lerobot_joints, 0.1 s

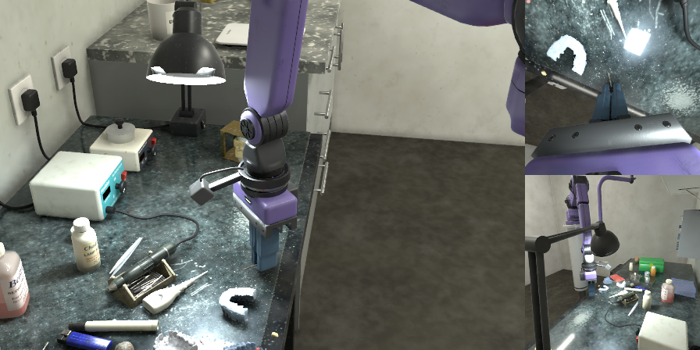R joints 10 -2 78 92 0 9 98, 490 -79 27, 0 0 -100, 96 -29 0, 6. Camera 7 426 583, 59 -62 -51, -72 -69 0
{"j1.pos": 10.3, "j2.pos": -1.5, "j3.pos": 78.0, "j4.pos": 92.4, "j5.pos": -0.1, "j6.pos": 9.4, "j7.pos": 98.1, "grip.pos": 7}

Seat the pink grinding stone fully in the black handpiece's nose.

{"j1.pos": 9.3, "j2.pos": -1.8, "j3.pos": 73.8, "j4.pos": 98.0, "j5.pos": -6.3, "j6.pos": 5.5, "j7.pos": 97.9, "grip.pos": 0}
